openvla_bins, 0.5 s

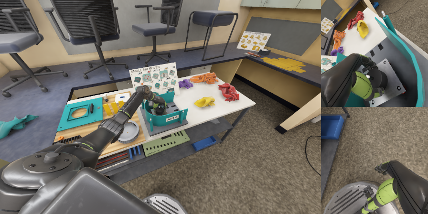R 287 723 586, -56 19 80, 82 23 52, 96, tips 15 -12 123, 21 106 124, 4 106 125, -13 107 122, -28 104 102. L -5 24 821, -1 71 70, -93 25 -26, 47, tips 16 -14 124, 25 -75 125, 6 -77 125, -10 -43 56, -22 -42 51. Base. Head 25 44. Camera 1427, 0 -72 -70

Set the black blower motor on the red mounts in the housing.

128 128 128 128 128 128 255 128 128 128 128 128 128 128 128 128 128 128 128 128 128 128 128 134 135 128 128 128 86 127 128 128 128 128 128 129 127 129 128 128 128 128 128 128 128 128 128 128 128
